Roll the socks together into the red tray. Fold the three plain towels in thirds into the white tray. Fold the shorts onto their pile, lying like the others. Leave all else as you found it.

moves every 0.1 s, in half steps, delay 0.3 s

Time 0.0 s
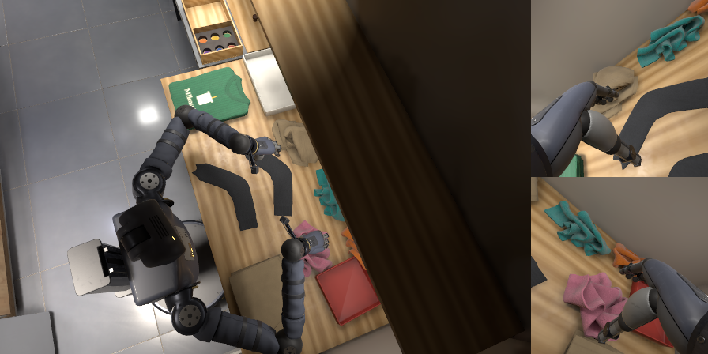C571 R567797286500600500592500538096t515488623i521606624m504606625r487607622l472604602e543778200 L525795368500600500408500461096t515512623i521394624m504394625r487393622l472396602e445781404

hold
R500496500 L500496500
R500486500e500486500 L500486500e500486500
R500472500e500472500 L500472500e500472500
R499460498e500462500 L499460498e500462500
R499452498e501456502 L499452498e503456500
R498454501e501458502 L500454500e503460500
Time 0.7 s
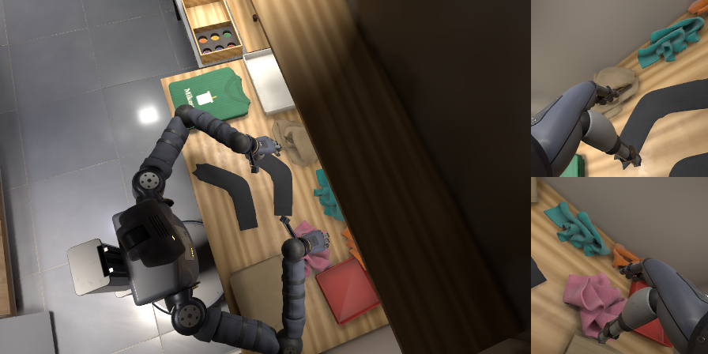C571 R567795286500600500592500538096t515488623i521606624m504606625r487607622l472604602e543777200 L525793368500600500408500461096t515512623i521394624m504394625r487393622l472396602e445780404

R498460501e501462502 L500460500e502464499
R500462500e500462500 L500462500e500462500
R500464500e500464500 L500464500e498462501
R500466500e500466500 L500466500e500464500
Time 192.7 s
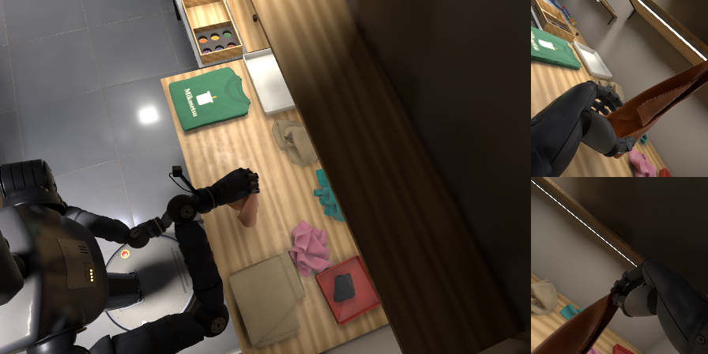C571 R508713318549582529571443542000t517548622i523558627m504552625r488548622l472555608e485727225 L468769306599514496496500400054t515487624i521419625m504419625r487418622l472416610e343770303

hold
hold
hold
hold
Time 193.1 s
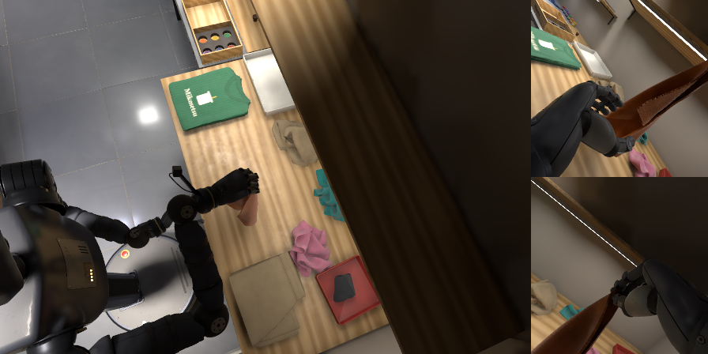C571 R508713318549582529571443542000t517548622i523558627m504552625r488548622l472555608e485727225 L468769306599514496496500400054t515487624i521419625m504419625r487418622l472416610e343770303

hold
hold
hold
hold
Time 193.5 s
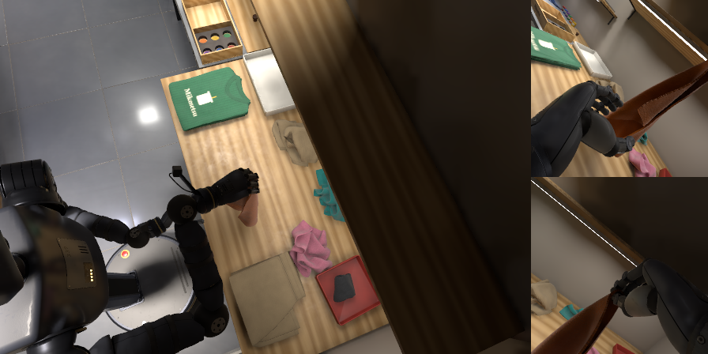C571 R508713318549582529571443542000t517548622i523558627m504552625r488548622l472555608e485727225 L468769306599514496496500400054t515487624i521419625m504419625r487418622l472416610e343770303

hold
hold
hold
hold
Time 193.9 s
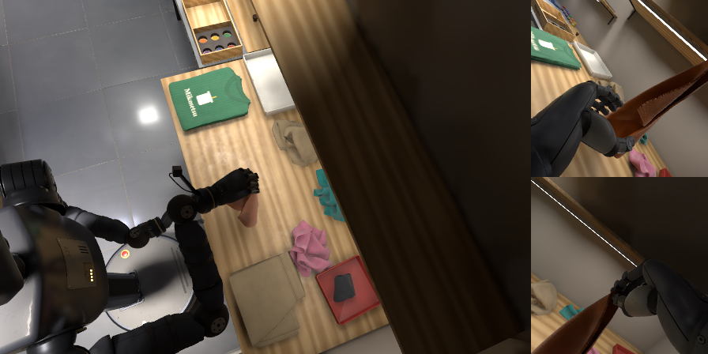C571 R508713318549582529571443542000t517548622i523558627m504552625r488548622l472555608e485727225 L468769306599514496496500400054t515487624i521419625m504419625r487418622l472416610e343770303

hold
hold
hold
hold
